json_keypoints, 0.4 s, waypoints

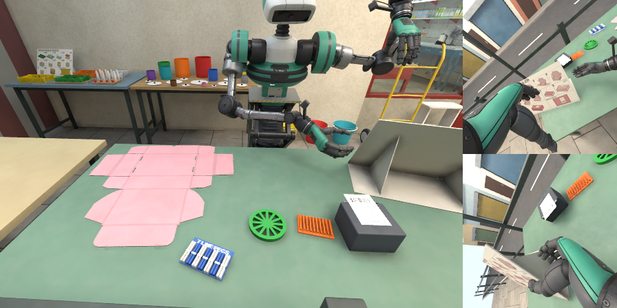R 536 214 934, 10 99 0, 87 -9 -49, 52, tips 15 13 124, 21 80 125, 4 80 125, -13 80 121, -28 83 109. L 332 382 1182, 0 0 -100, -100 -1 0, 96, tips 15 12 123, 21 -106 124, 4 -106 125, -13 -107 122, -28 -104 102. Base. Camera 1232 -169 1297, -85 -5 -53, -6 100 1
{"right": {"points": [523.4, 94.2, 933.8, 504.7, 216.8, 951.8, 567.0, 210.4, 916.4], "thumb": [15.0, 13.3, 124.5], "index": [21.0, 80.2, 125.2], "middle": [4.1, 80.4, 125.4], "ring": [-13.0, 80.2, 121.2], "little": [-27.5, 82.8, 109.1]}, "left": {"points": [332.0, 381.9, 1302.0, 274.1, 381.8, 1182.0, 390.1, 382.9, 1182.1], "thumb": [15.0, 12.0, 123.1], "index": [21.1, -105.7, 124.2], "middle": [4.0, -106.2, 125.3], "ring": [-12.5, -106.9, 121.5], "little": [-28.2, -104.4, 102.2]}, "base": [0.0, 0.0, 0.000]}

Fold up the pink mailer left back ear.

{"right": {"points": [524.0, 91.3, 934.7, 504.7, 213.8, 952.3, 567.2, 207.6, 917.1], "thumb": [14.9, 13.2, 124.5], "index": [21.0, 80.3, 125.2], "middle": [4.1, 79.9, 125.3], "ring": [-13.0, 80.0, 121.2], "little": [-27.7, 82.7, 109.2]}, "left": {"points": [332.0, 379.0, 1303.6, 273.9, 378.8, 1183.7, 389.9, 378.8, 1183.6]}, "base": [-1.7, -50.1, 0.007]}
